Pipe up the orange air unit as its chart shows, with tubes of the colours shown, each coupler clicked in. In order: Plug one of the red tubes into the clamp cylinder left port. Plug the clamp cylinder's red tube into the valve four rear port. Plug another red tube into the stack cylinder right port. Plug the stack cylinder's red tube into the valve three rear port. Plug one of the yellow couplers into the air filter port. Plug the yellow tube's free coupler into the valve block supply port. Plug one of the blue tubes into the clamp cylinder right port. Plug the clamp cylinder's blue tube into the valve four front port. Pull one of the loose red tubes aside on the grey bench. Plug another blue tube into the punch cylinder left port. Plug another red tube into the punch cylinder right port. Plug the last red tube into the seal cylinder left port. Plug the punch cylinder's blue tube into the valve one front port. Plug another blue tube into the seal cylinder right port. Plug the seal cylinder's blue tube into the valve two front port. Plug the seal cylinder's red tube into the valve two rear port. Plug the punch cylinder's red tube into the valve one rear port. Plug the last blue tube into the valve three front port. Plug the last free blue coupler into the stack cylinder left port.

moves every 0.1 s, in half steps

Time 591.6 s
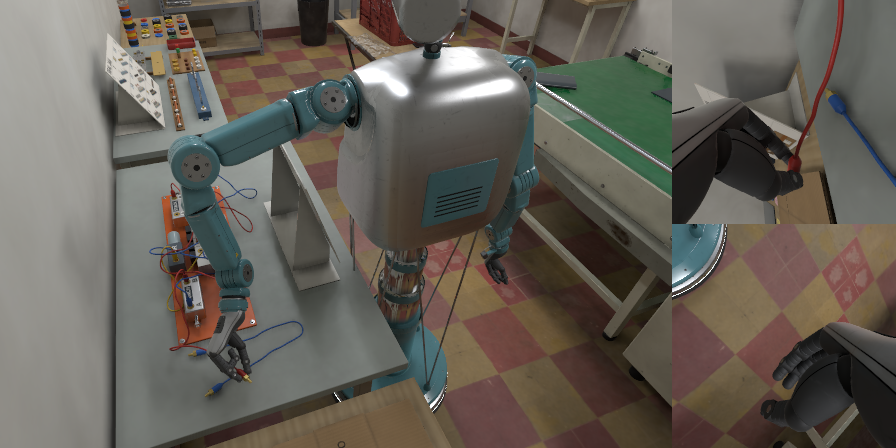C542 R649809516545570445484567572025t515527624i521567625m504567626e625689508 L444733381549573453562509578003t513467625i517443626m506455563e424630437

hold
hold
hold
hold
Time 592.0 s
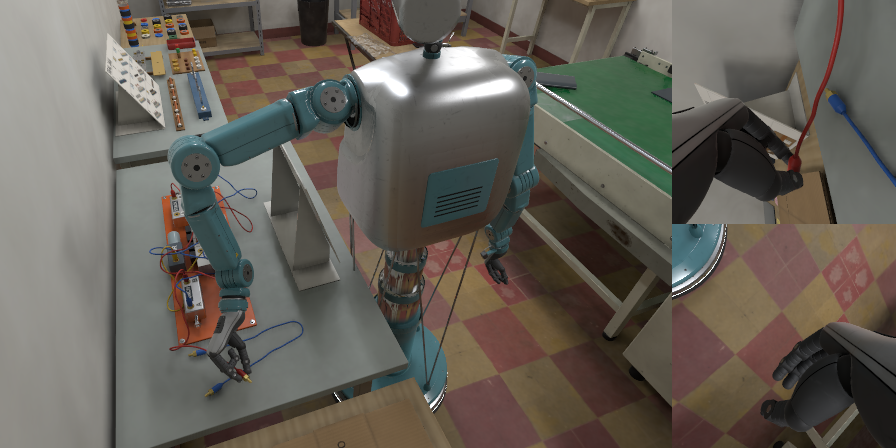C542 R649809516545570445484567572025t515527624i521567625m504567626e625689508 L444733381549573453562509578003t513467625i517443626m506455563e424630437

hold
hold
hold
hold
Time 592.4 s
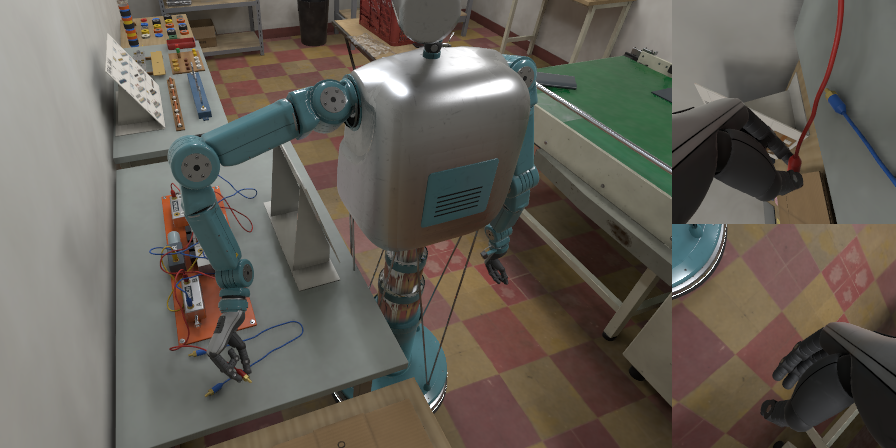C542 R649809516545570445484567572025t515527624i521567625m504567626e625689508 L444733381549573453562509578003t513467625i517443626m506455563e424630437

hold
hold
hold
hold
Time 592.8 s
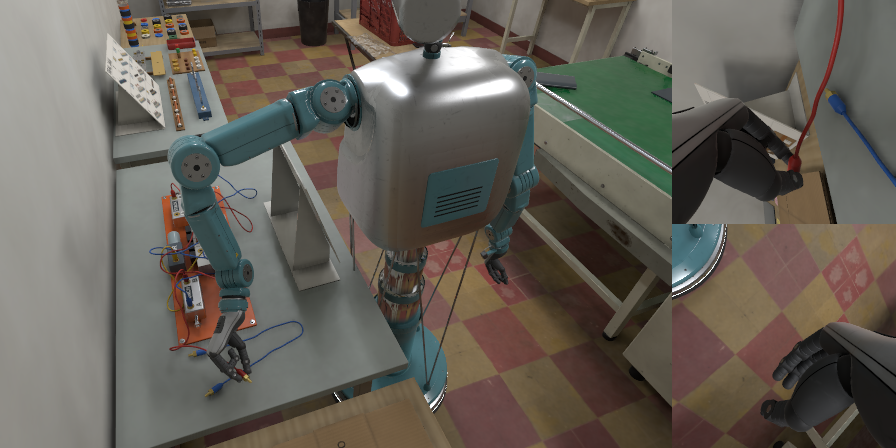C542 R649809516545570445484567572025t515527624i521567625m504567626e625689508 L444733381549573453562509578003t513467625i517443626m506455563e424630437

hold
hold
hold
hold
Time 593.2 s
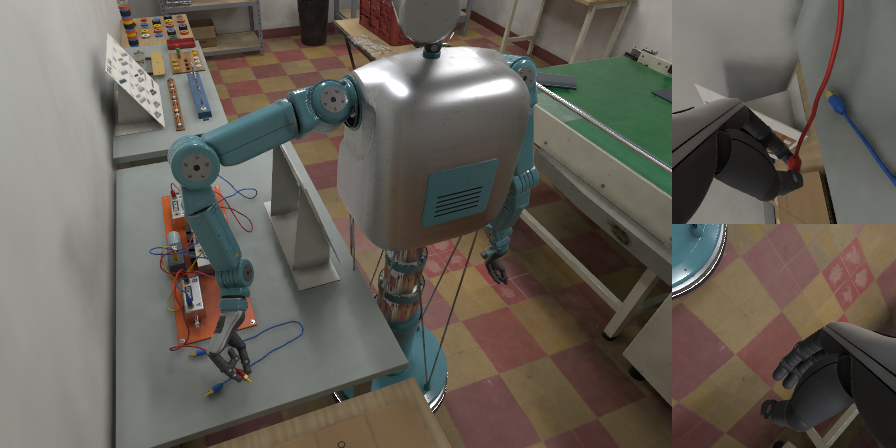C542 R649809516545570445484567572025t515527624i521567625m504567626e625689508 L444733381549573453562509578003t513467625i517443626m506455563e424630437

hold
hold
hold
hold
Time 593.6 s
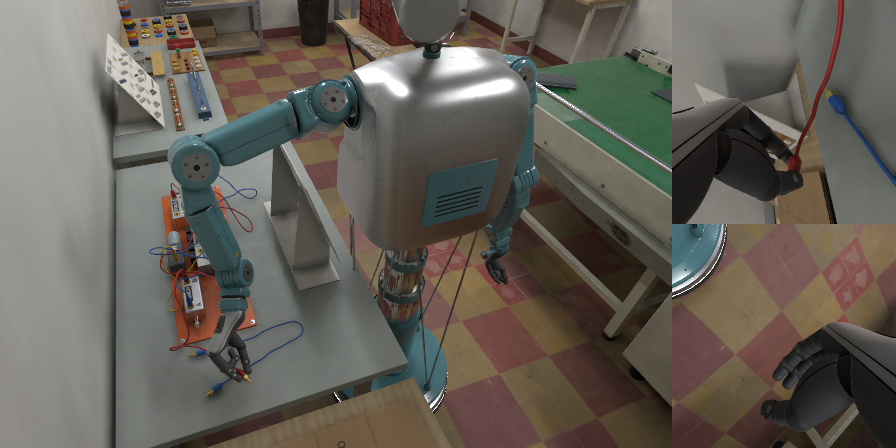C542 R649809516545570445484567572025t515527624i521567625m504567626e625689508 L444733381549573453562509578003t513467625i517443626m506455563e424630437

hold
hold
hold
Lt501491497
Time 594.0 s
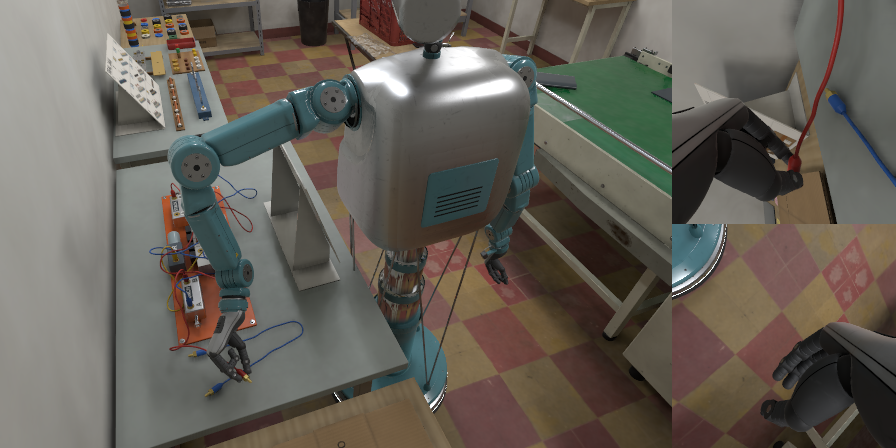C542 R649809516545570445484567572025t515527624i521567625m504567626e625689508 L444733381549573453562509578003t513467624i517443626m506455563e424630437

L498492502
L496468510500502500500
L490442520
L484420532
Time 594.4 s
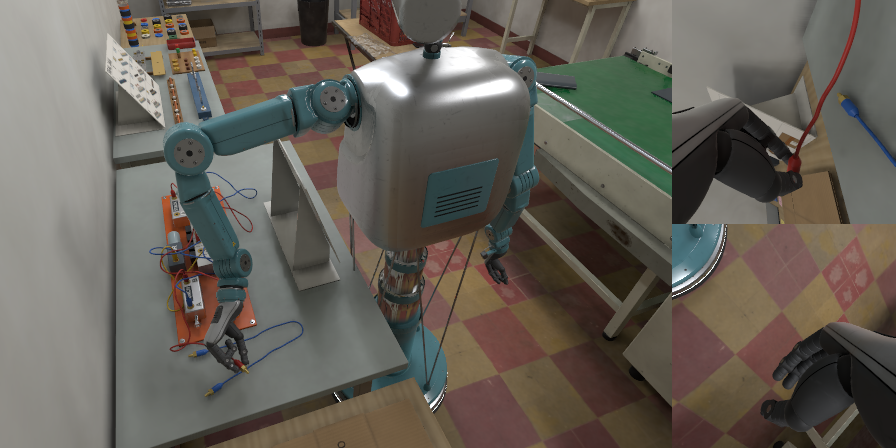C542 R649809516545570445484567572025t515527624i521567625m504567626e625689508 L442725384548574453562509578003t513467624i517443626m506455563e421625441

L478408544t502489497i501510497
L470412558502500500500t502488497i501512496
L462424570502500502500t502486496i501514495
L454438578504498504500t502485495i502515494
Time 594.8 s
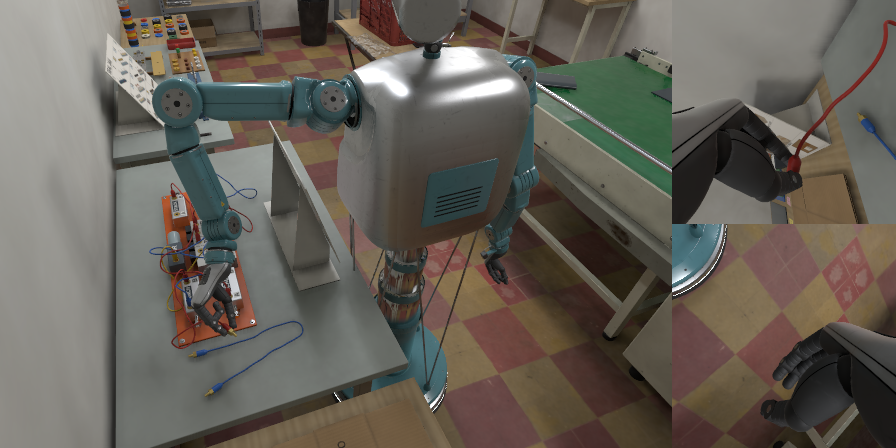C542 R649809516545570445484567572025t515527624i521567625m504567626e625689508 L435707396547575453562509578002t512467624i516444626m506455563e417608457

L450450584506498506500t503483495i503517494
L448460590510496512500t503482494m500500499
L448466590516496516500
L450472586520496522500t503484495i503516494
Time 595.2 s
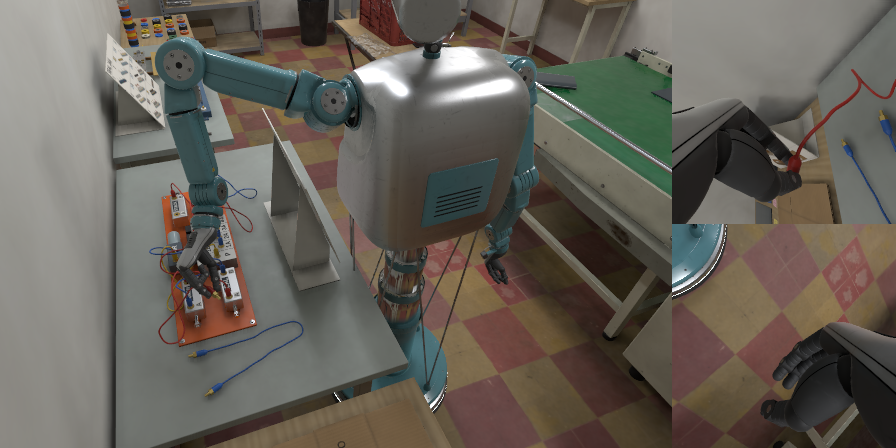C542 R649809516545570445484567572025t515527624i521567625m504567626e625689508 L424699415540583461560508580002t512466624i516444626m506455563e419593470

L456478578522494526500
L466484564522494528500t503489497i502511496
L476490550524494530500t503491498i501509497
L480492538524494532500m500500501
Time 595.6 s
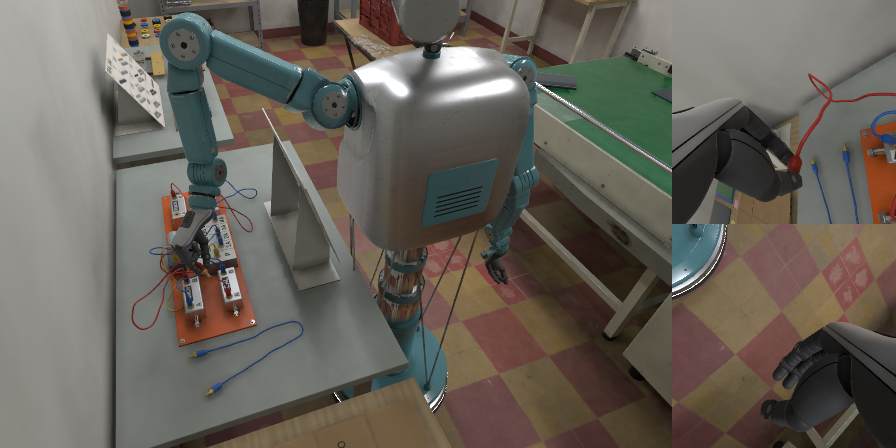C542 R649809516545570445484567572025t515527624i521567625m504567626e625689508 L417697429523595478555507583002t512467624i517444626m506455562e423583471

L482494534524494532500i500509497
L484494534524494532500
L486494534522494532500
L488496532522494532500
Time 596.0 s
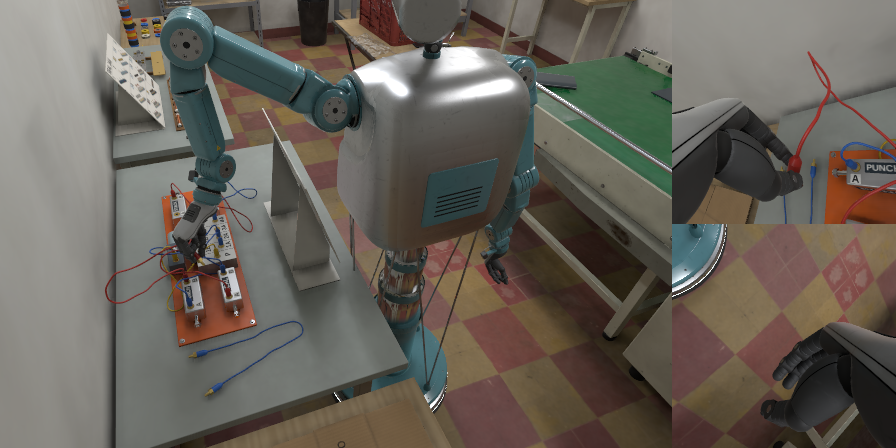C542 R649809516545570445484567572025t515527624i521567625m504567626e625689508 L413696436501600494550505587003t513467625i516444626m506455563e426578463

L486498534522492532500
L484498538522492534500
L484500542520490534500
L482502546518488532500
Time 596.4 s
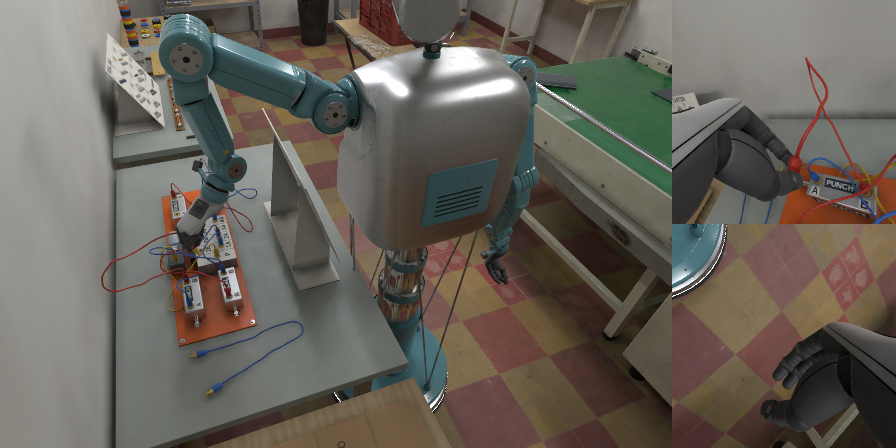C542 R649809516545570445484567572025t515527624i521567625m504567626e625689508 L409695445477597508543502590003t513467625i516444626m506455563e427580454

L482502548516484532500
L482504548514480532500
L484506546514478530500
L484508546512476530500
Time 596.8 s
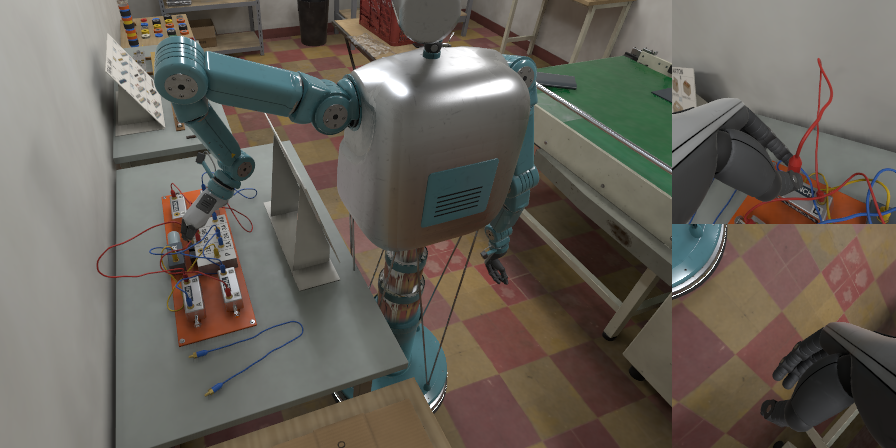C542 R649809516545570445484567572025t515527624i521567625m504567626e625689508 L404696455455588513529501596003t513467625i516444626m506455563e424589450

L482510548510476530500
L482516550508474528500
L478520556506474528500
L474530570504478524500
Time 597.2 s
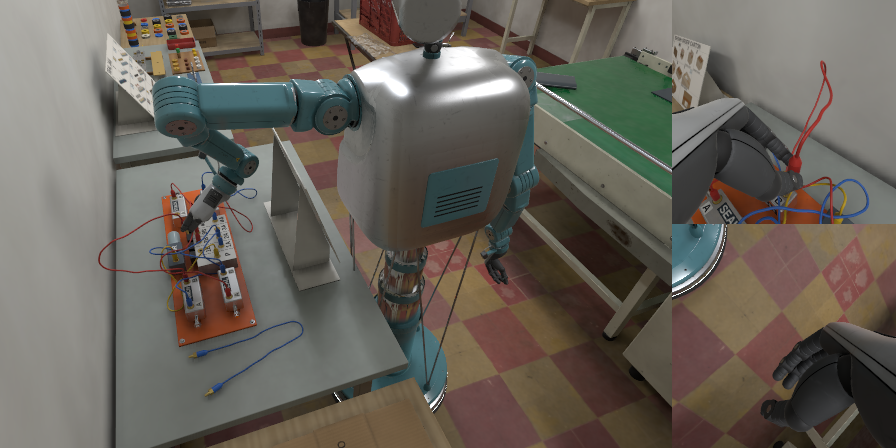C542 R649809516545570445484567572025t515527624i521567625m504567626e625689508 L399699466436576507511500599003t513467625i516444626m506455563e419606448

L470542578502482518500t502489497i502510497
L470560578502488510500t501487496i502512496
L478578564t501486495i502513495
L496594534t502484495i502515495m500500499
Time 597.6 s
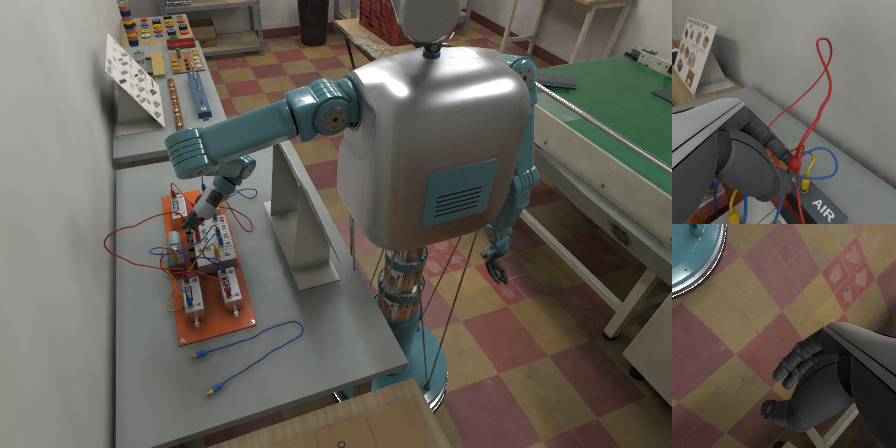C542 R649809516545570445484567572025t515527624i521567625m504567626e625689508 L394712481431573502503499600002t512467624i516444626m506455563e420634450

L512596508500502502500t503483495i503517494
L528572492t503482494i503518493
L532540492
L520516494t504483495i503517494
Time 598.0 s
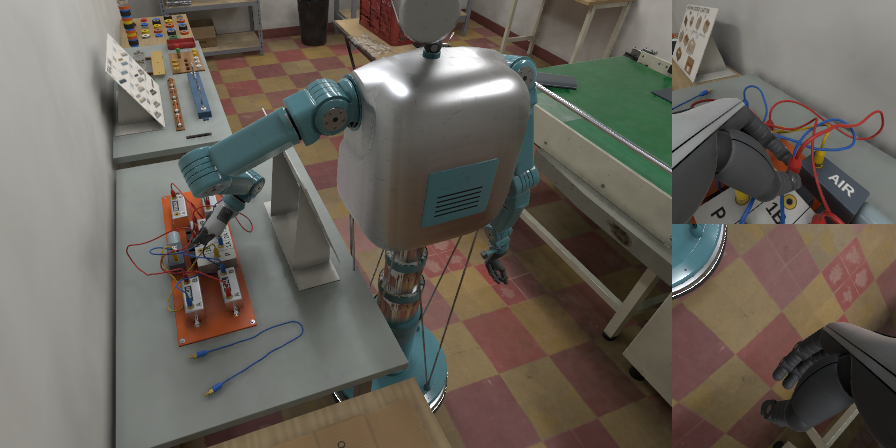C542 R649809516545570445484567572025t515527624i521567625m504567626e625689508 L399725480431572502503500600001t511466624i516444626m506455562e424647452

L508504498t504488497i502512496
Lt503491498i501509497
Lm500500501
hold
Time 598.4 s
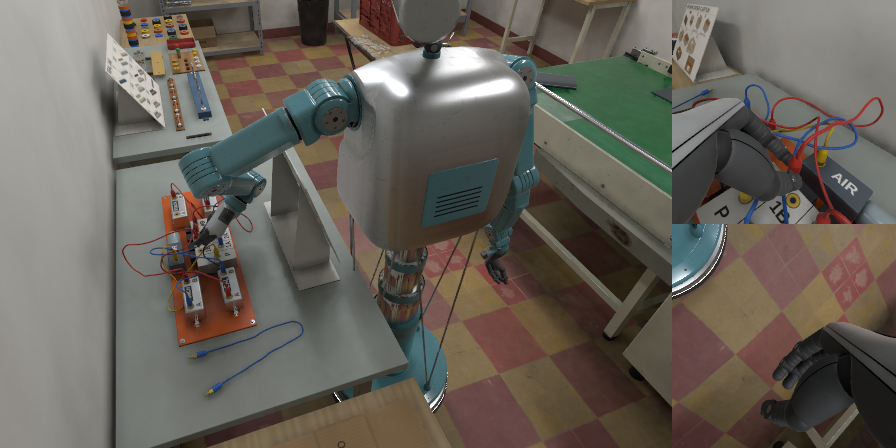C542 R649809516545570445484567572025t515527624i521567625m504567626e625689508 L399725480431572503503500600002t512467625i516444626m506455563e424648452

hold
hold
hold
hold
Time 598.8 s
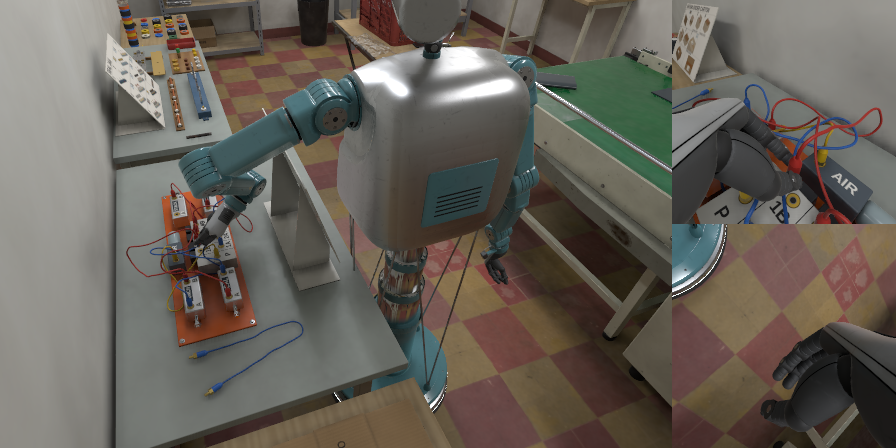C542 R649809516545570445484567572025t515527624i521567625m504567626e625689508 L399725480431572503504499600002t512467625i516444626m506455563e424648452

hold
hold
hold
hold
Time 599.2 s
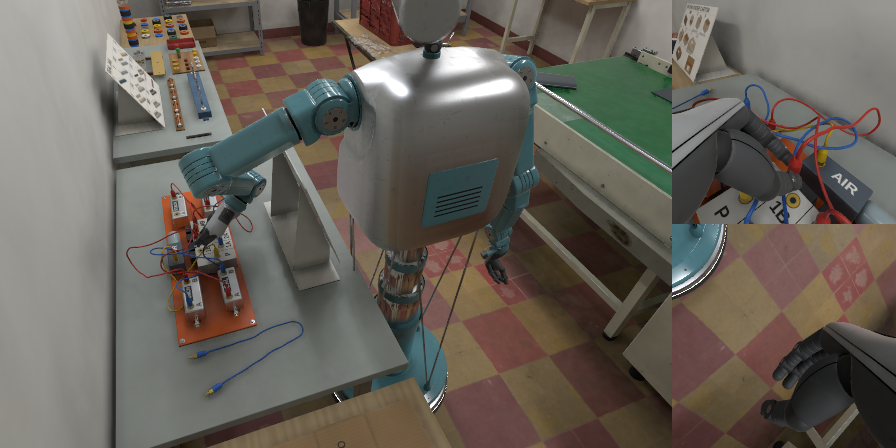C542 R649809516545570445484567572025t515527624i521567625m504567626e625689508 L399725480431572503504499600002t512467625i516444626m506455563e424648452

hold
hold
hold
hold
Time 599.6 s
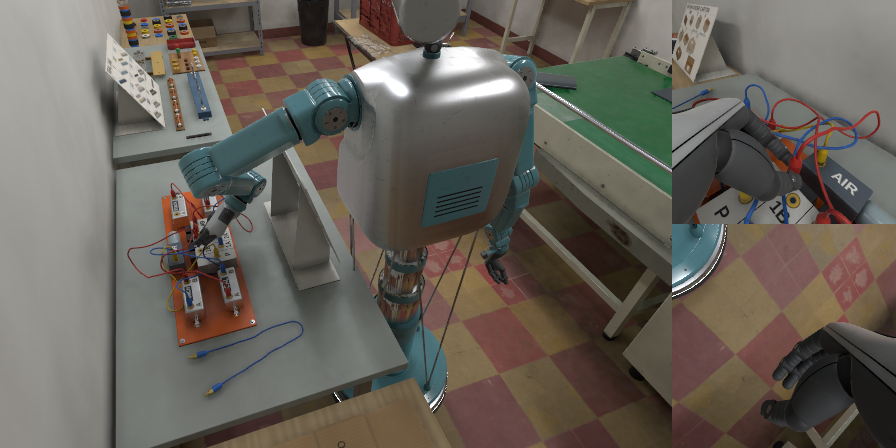C542 R649809516545570445484567572025t515527624i521567625m504567626e625689508 L399725480431572503504499600002t512467625i516444626m506455563e424648452

hold
hold
hold
hold
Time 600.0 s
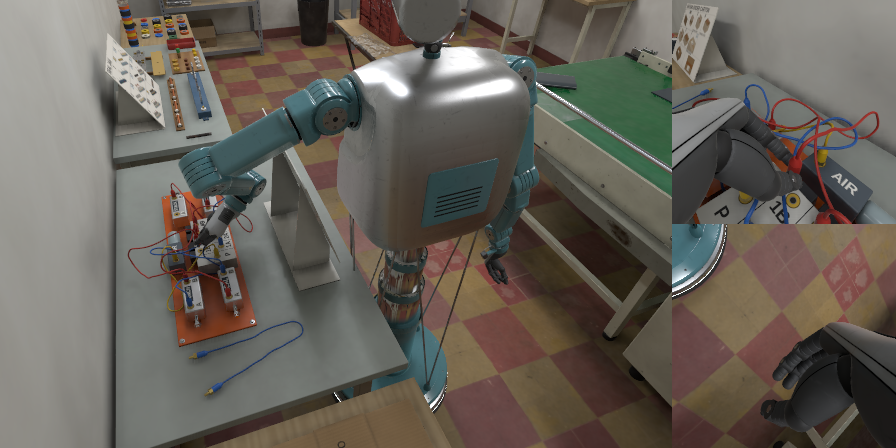C542 R649809516545570445484567572025t515527624i521567625m504567626e625689508 L399725480431572503504499600002t512467625i516444626m506455563e424648452

hold
hold
hold
hold
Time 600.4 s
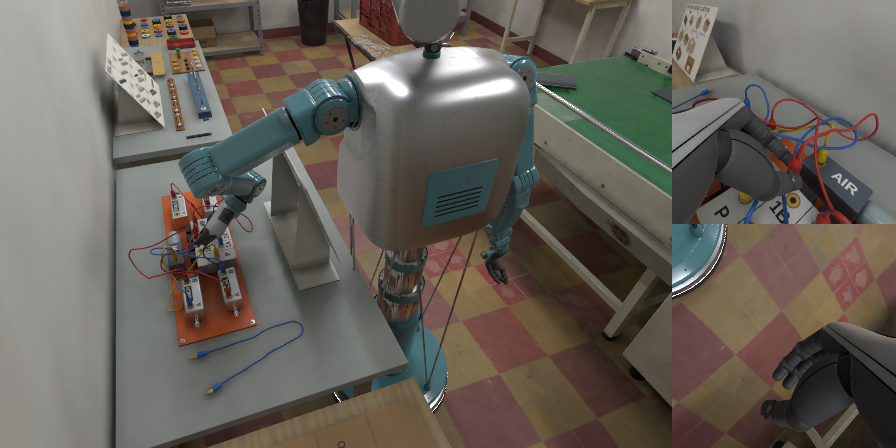C542 R649809516545570445484567572025t515527624i521567625m504567626e625689508 L399725480431572503504499600002t512467625i516444626m506455563e424648452

hold
hold
hold
hold
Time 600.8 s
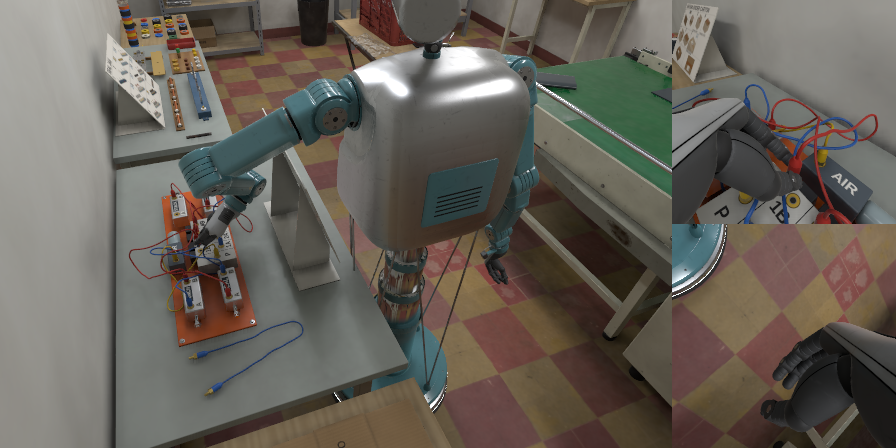C542 R649809516545570445484567572025t515527624i521567625m504567626e625689508 L399725480431572503504499600002t512467625i516444626m506455563e424648452

hold
hold
hold
hold
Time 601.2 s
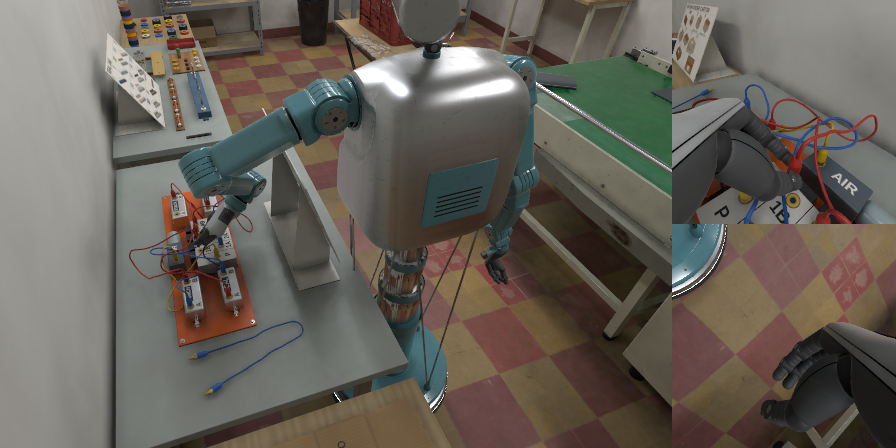C542 R649809516545570445484567572025t515527624i521567625m504567626e625689508 L399725480431572503504499600002t512467625i516444626m506455563e424648452

hold
hold
hold
hold
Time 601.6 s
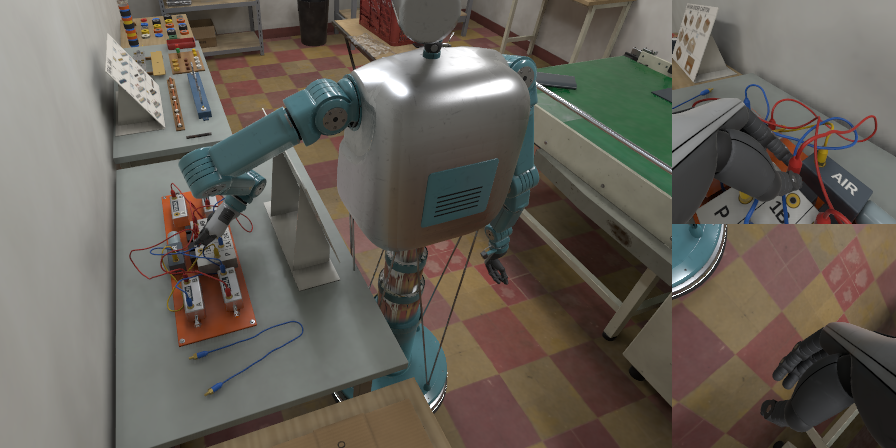C542 R649809516545570445484567572025t515527624i521567625m504567626e625689508 L399725480431572503504499600002t512467625i516444626m506455563e424648452

hold
hold
Lt504490497i502508497
hold
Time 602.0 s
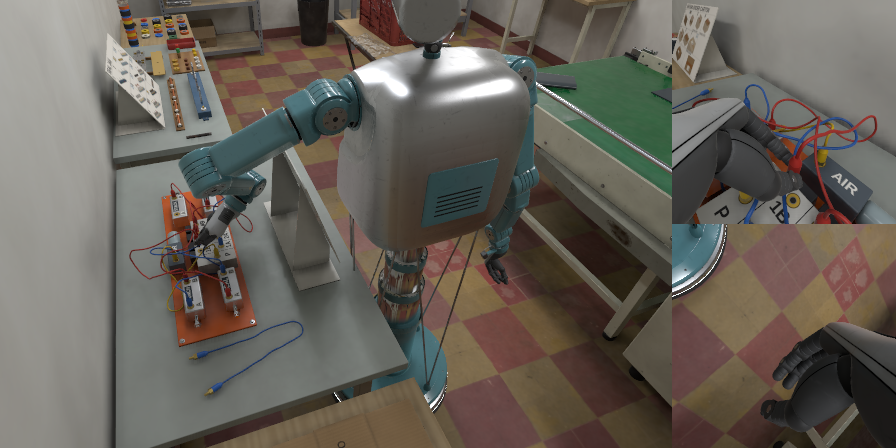C542 R649809516545570445484567572025t515527624i521567625m504567626e625689508 L399725480431572503504499600002t512467624i516443626m506455563e424648452

hold
hold
hold
hold
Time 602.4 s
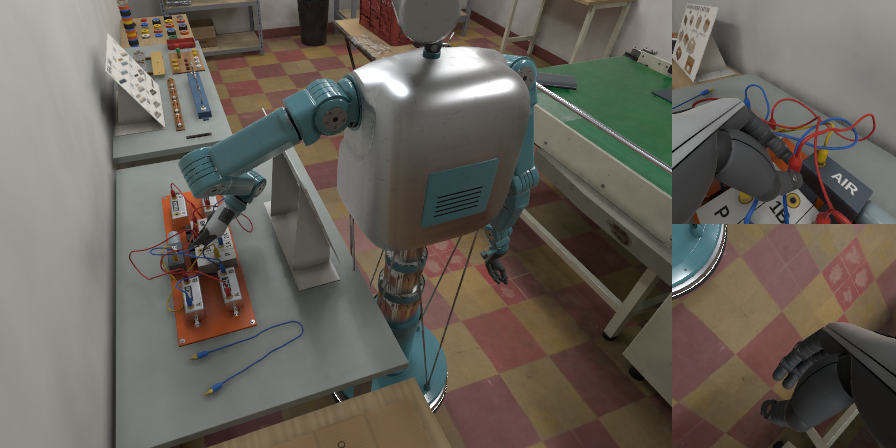C542 R649809516545570445484567572025t515527624i521567625m504567626e625689508 L399725480431572503504499600002t513466624i517443626m506455563e424648452

hold
hold
hold
hold
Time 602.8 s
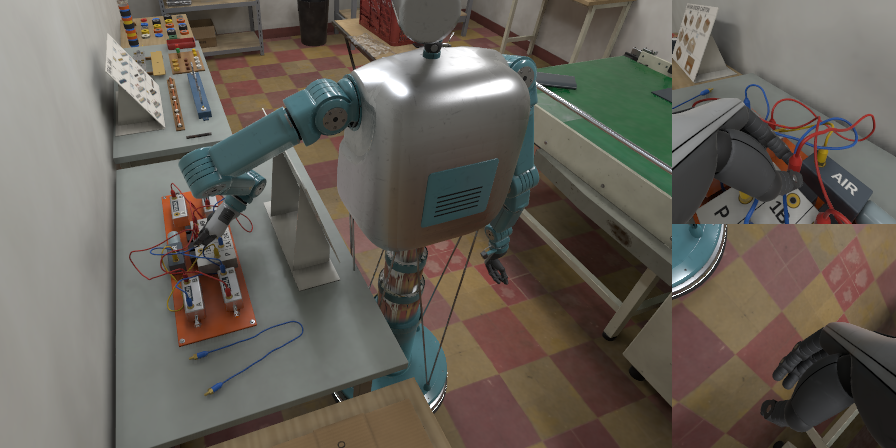C542 R649809516545570445484567572025t515527624i521567625m504567626e625689508 L399725480431572503504499600002t513466624i517443626m506455563e424648452

hold
hold
hold
hold
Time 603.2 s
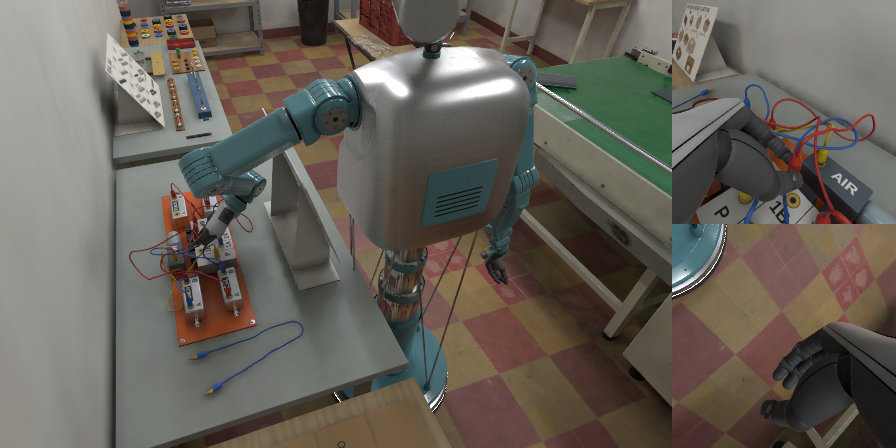C542 R649809516545570445484567572025t515527624i521567625m504567626e625689508 L399725480431572503504499600002t513466624i517443626m506455563e424648452

hold
hold
hold
Lt501491497
